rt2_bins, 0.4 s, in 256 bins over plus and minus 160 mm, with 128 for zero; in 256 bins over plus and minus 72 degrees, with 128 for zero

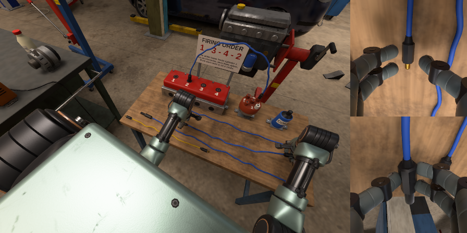R 574 -269 77, 28 -21 -94, 90 40 17, 14, tips 0 -16 145, 12 15 146, -12 14 146. L 483 226 43, 19 6 -98, -98 -9 -20, 23, tips 0 20 145, 12 -20 147, -12 -19 147. Base. Camera 113 39 695, 47 31 -83, 55 -83 0

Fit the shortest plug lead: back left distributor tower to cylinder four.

0 128 128 128 128 128 128 255 128 128 128 128 128 128 128 128 128 134 127 115 130 141 129 208 128 128 128 128 128 128 128 128 128 128 128 128
